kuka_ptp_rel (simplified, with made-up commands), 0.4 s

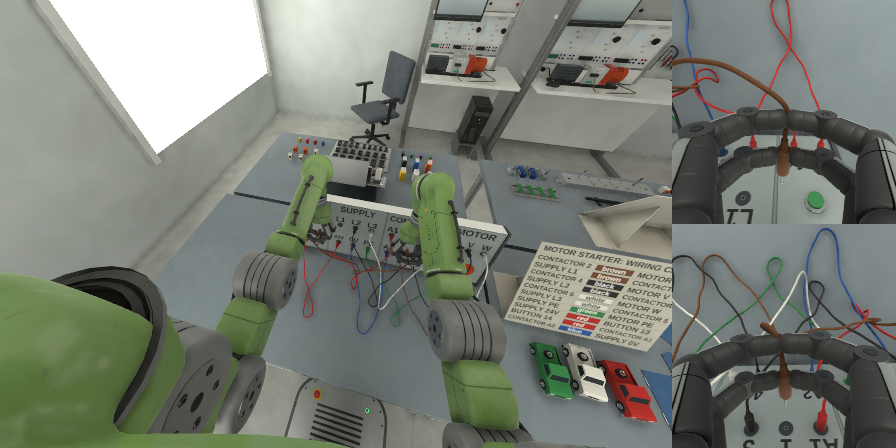R joints -11 4 78 23 111 161 31, 510 -104 1057, -21 0 -98, 0 100 0, 0, tips 18 -7 128, 18 4 128, -18 11 131, -18 -11 131. L joints -1 4 83 16 61 -150 -28, 523 194 1052, -19 1 -98, 0 100 1, 0, tips 18 7 129, 18 -4 128, -18 -11 130, -18 11 130. Torso joints 824. Base. Head 14 50. Camera 109 19 1666, 62 16 -77, 25 -97 0

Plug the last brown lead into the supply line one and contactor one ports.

R: PTP_REL {A1 -0.06, A2 -0.09, A3 3.03, A4 -4.88, A5 5.41, A6 -6.08, A7 5.43}
L: PTP_REL {A1 -4.31, A2 16.69, A3 -21.95, A4 1.05, A5 -4.06, A6 6.35, A7 -0.57}
SET_torso({t1 1.6})
